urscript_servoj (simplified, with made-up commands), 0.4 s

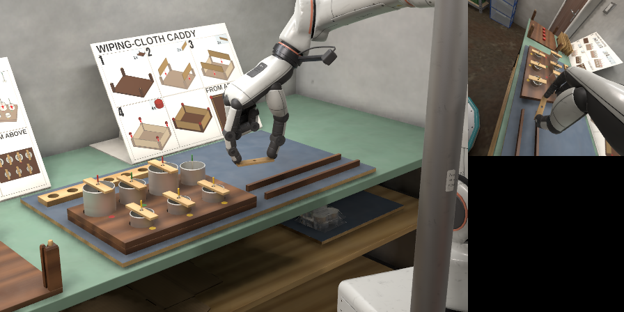R joints -17 -4 114 18 76 -110, 434 250 904, -1 -1 -100, 1 100 -1, 34, tips 21 28 176, 21 105 178, 9 63 91, -14 60 81, -31 59 74. Torso joints 322. Base. Camera -908 773 1413, 89 -32 -34, -34 -94 -1
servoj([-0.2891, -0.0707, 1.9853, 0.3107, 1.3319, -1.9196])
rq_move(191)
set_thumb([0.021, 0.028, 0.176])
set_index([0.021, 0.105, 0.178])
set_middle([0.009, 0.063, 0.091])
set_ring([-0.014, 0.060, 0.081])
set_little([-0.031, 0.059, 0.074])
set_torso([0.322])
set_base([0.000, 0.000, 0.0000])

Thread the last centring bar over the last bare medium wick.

servoj([-0.3625, -0.1396, 2.0236, 0.3355, 1.0849, -1.4972])
rq_move(219)
set_thumb([0.021, 0.032, 0.175])
set_index([0.021, 0.101, 0.177])
set_ring([-0.015, 0.060, 0.081])
set_little([-0.030, 0.059, 0.074])
